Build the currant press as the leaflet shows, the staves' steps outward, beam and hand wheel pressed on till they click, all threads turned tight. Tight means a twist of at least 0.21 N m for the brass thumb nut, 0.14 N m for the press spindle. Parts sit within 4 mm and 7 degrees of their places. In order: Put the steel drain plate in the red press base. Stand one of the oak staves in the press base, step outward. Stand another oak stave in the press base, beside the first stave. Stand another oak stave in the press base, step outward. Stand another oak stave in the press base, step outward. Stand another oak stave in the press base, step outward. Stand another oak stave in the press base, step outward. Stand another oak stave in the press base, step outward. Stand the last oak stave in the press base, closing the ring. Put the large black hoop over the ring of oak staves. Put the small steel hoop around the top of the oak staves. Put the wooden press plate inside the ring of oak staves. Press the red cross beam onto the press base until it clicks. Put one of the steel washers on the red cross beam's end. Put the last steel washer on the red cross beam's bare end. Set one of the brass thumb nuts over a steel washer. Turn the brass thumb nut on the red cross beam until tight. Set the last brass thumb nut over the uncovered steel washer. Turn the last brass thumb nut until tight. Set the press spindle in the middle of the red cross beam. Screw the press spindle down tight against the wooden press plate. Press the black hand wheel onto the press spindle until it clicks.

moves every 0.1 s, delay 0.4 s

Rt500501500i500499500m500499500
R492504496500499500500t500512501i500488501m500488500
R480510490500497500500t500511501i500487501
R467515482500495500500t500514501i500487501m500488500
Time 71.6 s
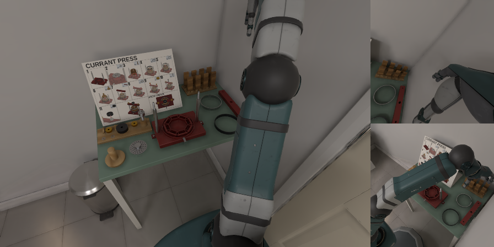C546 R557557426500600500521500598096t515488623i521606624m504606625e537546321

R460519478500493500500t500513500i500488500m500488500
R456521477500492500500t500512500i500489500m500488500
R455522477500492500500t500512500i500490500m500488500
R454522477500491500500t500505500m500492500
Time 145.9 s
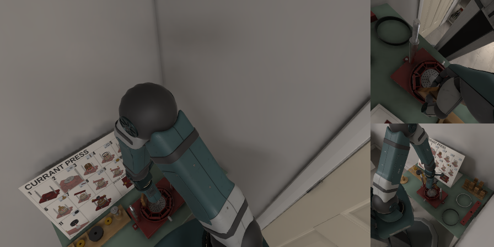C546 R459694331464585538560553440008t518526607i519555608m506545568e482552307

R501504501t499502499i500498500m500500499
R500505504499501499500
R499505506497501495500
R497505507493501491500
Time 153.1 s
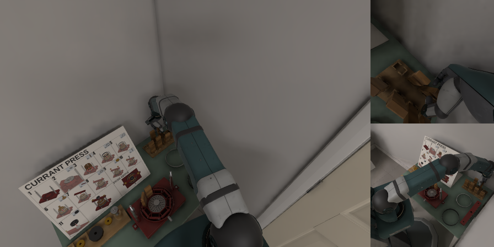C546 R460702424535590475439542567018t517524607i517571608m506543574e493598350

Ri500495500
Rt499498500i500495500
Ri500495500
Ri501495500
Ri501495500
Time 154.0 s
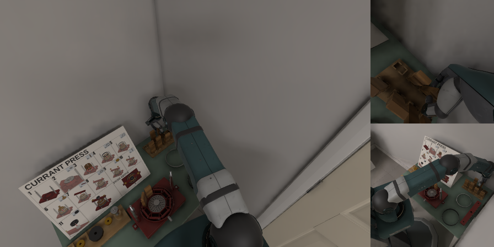C546 R460703424535590475439542567013t517525607i518562608m506543574e493599350

Rt500503499i500499499
Rt501505498i501498498m500500497
R499500500
R499500501t500502499m500500497
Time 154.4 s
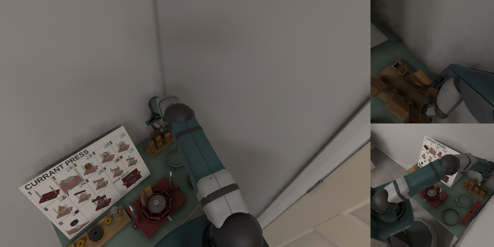C546 R460703424535590475439542567011t516524607i518556608m506543574e493599350

R499500501m500500497
hold
R500500500500499500500m500500497
hold
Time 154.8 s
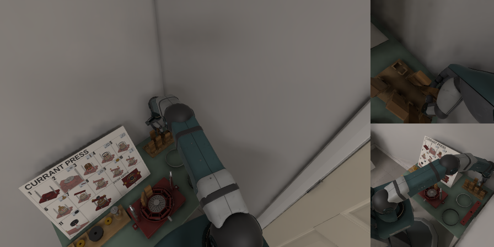C546 R460703424535590475439542567009t517526606i519557608m506543572e493599350

hold
R500495500m500500498
R500489500
R500482500
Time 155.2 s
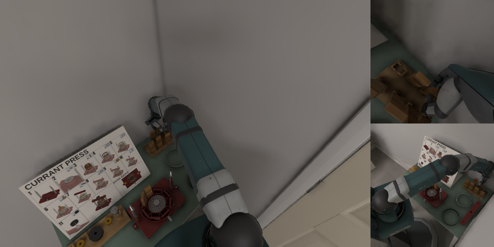C546 R460703425535590475439542567009t517526606i519556608m506544569e493600350

R500477500
R500465500
R500455498499499499500
R500451488499492498500
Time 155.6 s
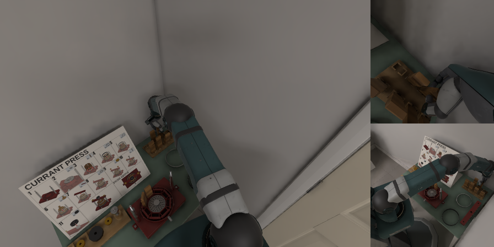C546 R460701425535590476438542567009t517526607i519556608m506544567e493598349

R499456476499484496500
R499469461499474494500
R499483450499466493500
R499494444499461493500
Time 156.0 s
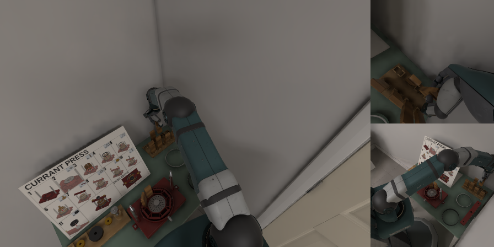C546 R460687424535590476438542566009t517526607i519556608m506544567e494589347

R500499442498460493500
R501501441498459493500
R502501441498459493500
R503501441498459494500
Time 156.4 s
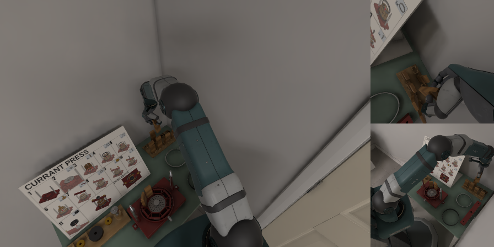C546 R460673410548587490422547541009t517526607i519556608m506544567e494571338

R504501441498459494500
R505501442498458494500
R506501442497458495500
R506501443497458495500
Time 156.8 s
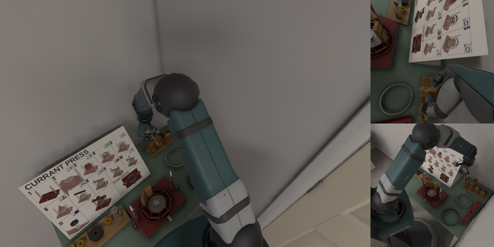C546 R460673387553582520417556492009t517526607i519556608m506544567e493557325

R507501444497457495500
R508504445497457496500
R509509448497459496500
R507523459497467497500
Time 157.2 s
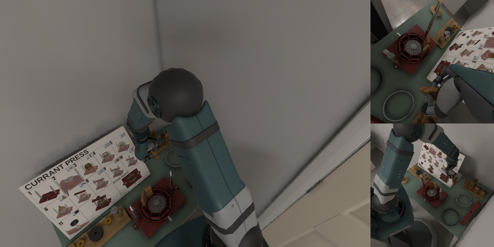C546 R462673364539579547441561447009t517526607i519556608m506544567e494548312

R505535473498477498500
R502538487499488499500
R501532495
R501522499500499500500
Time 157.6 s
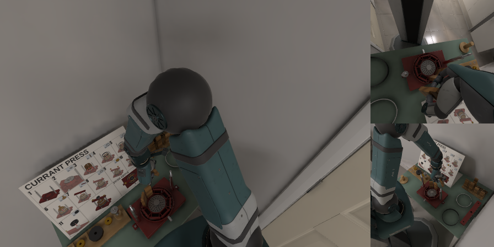C546 R464674342510580560486560422009t517526607i519556608m506544567e496542301

R501513500
hold
R500501500
hold
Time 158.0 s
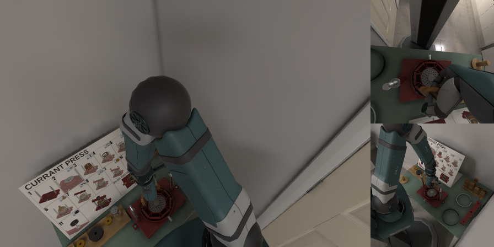C546 R465688334499581559505559419009t517526607i519556608m506544567e487548305

hold
hold
hold
hold
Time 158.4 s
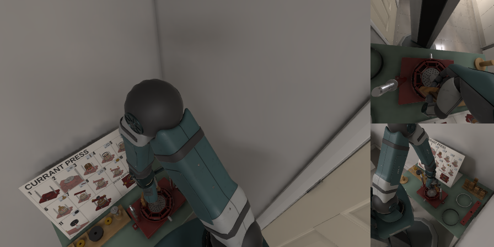C546 R465692334498581559505559419009t517526607i519556608m506544567e485550307

R501504501499499499500
R501507501498499498500
R501507501
R500504500
R499503498500499500500
R497503497500498500500
R497503497
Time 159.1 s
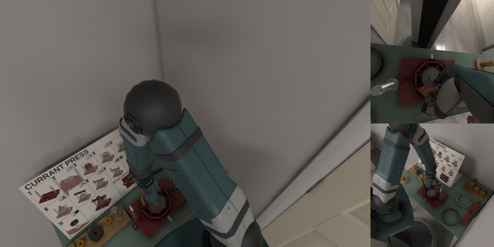C546 R465693335499581558506558419009t517526607i519556608m506544567e484551308

R498502498
R501504500
R502505503500501500500
R503506506499502499500t500501499i500498499
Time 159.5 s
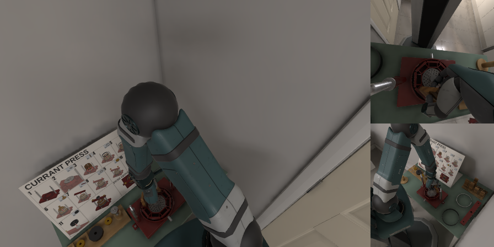C546 R464695334499582558508558419009t517526607i519556608m506544567e482553308

R504505507498503497500
R504504508497503497500
R503502508498503497500
hold
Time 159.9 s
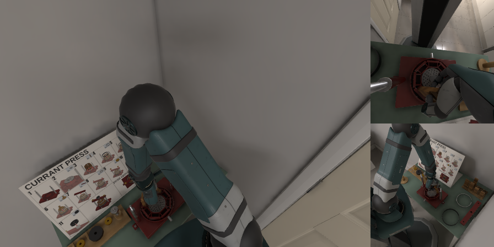C546 R464697334499582558508558419009t517526607i519556608m506544567e481554309

hold
R500500500500500500500
hold
hold
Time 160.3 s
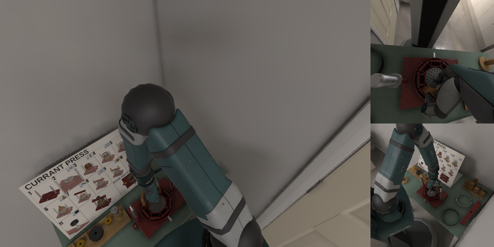C546 R466698337505583555506555416010t518525607i519557607m506544566e481556313

hold
Rt499501499i500498500
Rt499500500i500499500
Rt500498500i500502500
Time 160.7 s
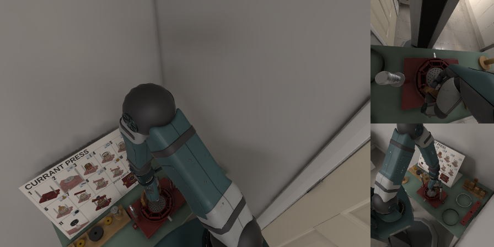C546 R467698337506584554506554416011t518525607i519558607m506544566e481556313

Rt500496500i500504500
R499501500t499491500i498516500m500500502
Rt498493500m500500505
Rt499499499m500500506
Rt500503499i499503500m500500505
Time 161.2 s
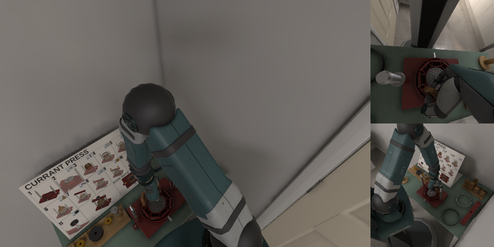C546 R467698337505584554506554416013t518524607i519559608m506544566e481556313

Rm500500503
Rm500500502
hold
hold
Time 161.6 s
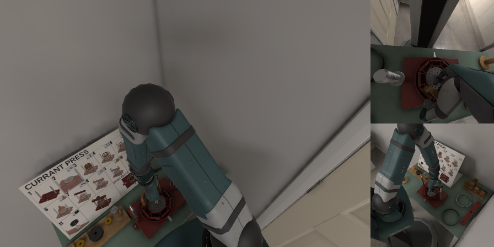C546 R466698337505584554506554416026t516518607i517574608m506544571e481556313

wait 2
R500491500
R500481500
R500467500
R500458502500503500500
R499459514502515501500
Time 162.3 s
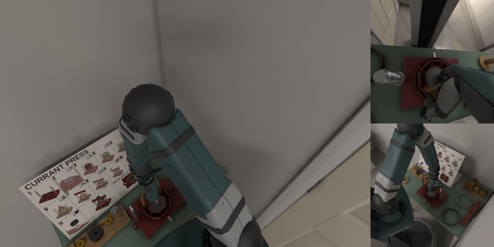C546 R466698337505584554506554416024t517520607i516573608m506544574e481556313

R498467526504528501500t500503500i500497500
R496482536505538502500t500501499i501498499m500500499
R495495539505543503500t500503500i500498500m500500501
R495503541505544503500t500501500i500498500m500499500
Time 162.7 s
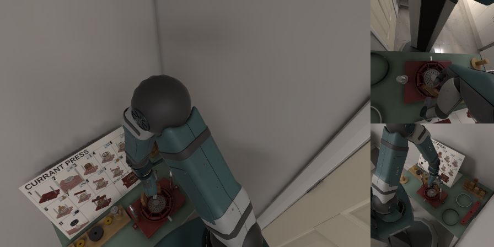C546 R466684338507583555503555416024t517520607i516573608m506544574e488548307

R494506543505544504500t500501500i500499500m500500501
R493507545504544504500t500501500i500498500m500500499
R492507547504544505500i500501500m500501500
R490507551504543505500
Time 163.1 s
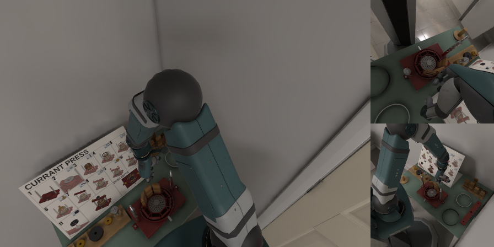C546 R466677353534580549458560432020t517522606i517571607m506544574e493547309

R488507554504543506500i500501500m500500501
R487507555504542507500
R487506555504540507500
R486506556503539507500
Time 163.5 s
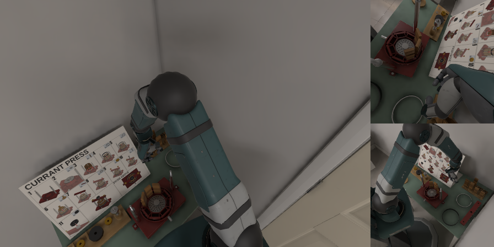C546 R464680371554581524423559475019t517523606i517570607m506544574e492554320

R486506555503537507500
R487506549503532507500
R490505540502526506500
R493504527502518505500
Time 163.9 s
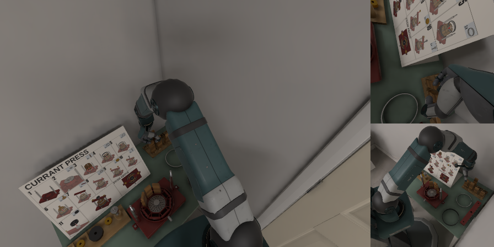C546 R458683393552585494419552527019t517524606i517571608m506544575e491565331

R495504517502511503500
R497504509501506502500
R499505505
R500504502
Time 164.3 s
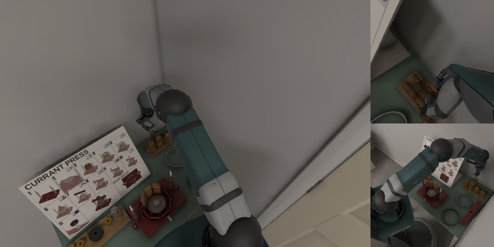C546 R453685411538589476434545560019t517524606i517571608m506544575e490579341

hold
hold
hold
R499500500500501500500
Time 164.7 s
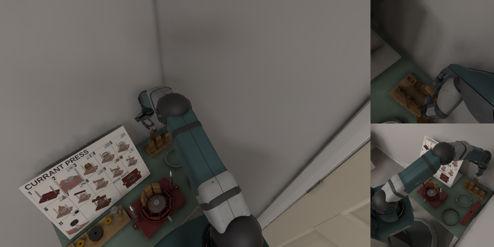C546 R452687415534590474438543566019t517524606i517571608m506544575e490584343

hold
R500500500
hold
hold
R500510501
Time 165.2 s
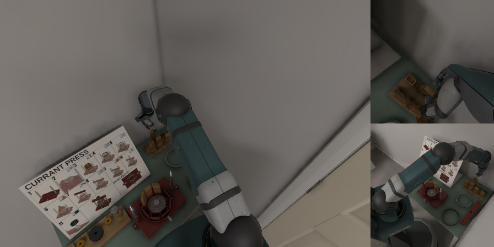C546 R451687415534590474438542566019t517524606i517571608m506544575e490584343

R499521502
R499528502
R500528501
R500523500
R500518500
R500510500
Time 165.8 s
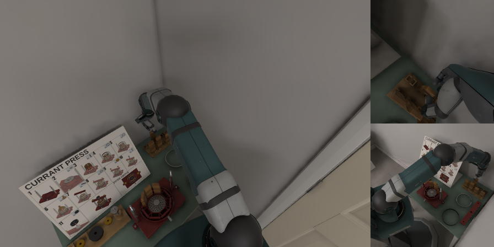C546 R451692415534590474439543566019t517524606i517571608m506544575e489587345

hold
hold
Rt501505500i501495500
hold
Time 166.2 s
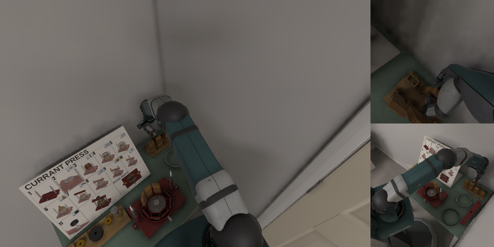C546 R451702415534590473439543566019t517524606i517571608m506544575e488594346

hold
Rt500499500i500495500
Rt500497500i500495500
Ri500495500
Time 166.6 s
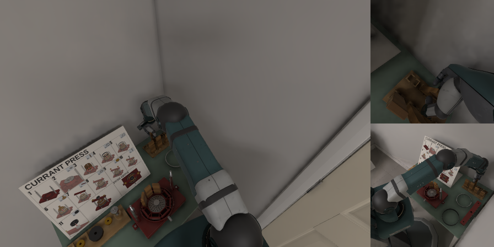C546 R451702415534590474439543566018t517524606i517570608m506544575e488595346

Ri501495500
Ri501495500
Ri501495500
Ri500495500
